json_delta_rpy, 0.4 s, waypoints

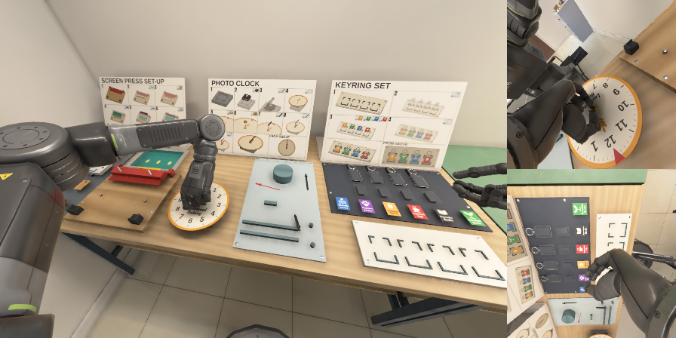R 498 -379 972, 55 67 -50, -32 -38 -87, 10, tips 15 35 124, 23 59 125, 6 59 125, -10 41 66, -22 39 60. L 446 237 841, -3 -1 -100, 99 -15 -3, 5, tips 19 -33 106, 19 -60 108, 7 -45 64, -10 -43 56, -22 -41 52. Base. Head 10 32. Camera 176 14 1253, 72 15 -68, 17 -99 -3

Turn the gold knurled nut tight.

{"right": {"position": {"x": 0.0, "y": -0.1, "z": 0.5}, "rotation": {"roll": 0.1, "pitch": 0.0, "yaw": 0.0}, "thumb": {"thumb_x": 0.1, "thumb_y": 0.3, "thumb_z": 0.0}, "index": {"index_x": 0.0, "index_y": 0.1, "index_z": 0.0}, "middle": {"middle_x": 0.0, "middle_y": 0.1, "middle_z": 0.0}, "ring": {"ring_x": 0.0, "ring_y": -0.3, "ring_z": 0.5}, "little": {"little_x": 0.2, "little_y": 0.1, "little_z": 0.0}}, "left": {"position": {"x": -0.7, "y": 0.4, "z": -0.7}, "rotation": {"roll": 0.7, "pitch": 0.0, "yaw": -5.6}, "grip": 0.03, "thumb": {"thumb_x": 0.2, "thumb_y": 0.0, "thumb_z": 0.1}, "middle": {"middle_x": 0.0, "middle_y": 0.0, "middle_z": -0.1}, "ring": {"ring_x": -0.1, "ring_y": -0.2, "ring_z": -0.3}, "little": {"little_x": 0.3, "little_y": 0.0, "little_z": 0.0}}, "base": {"forward": 0.0, "left": -0.1, "turn_left": 0.0}, "head": {"pan": -0.1, "tilt": 0.0}}
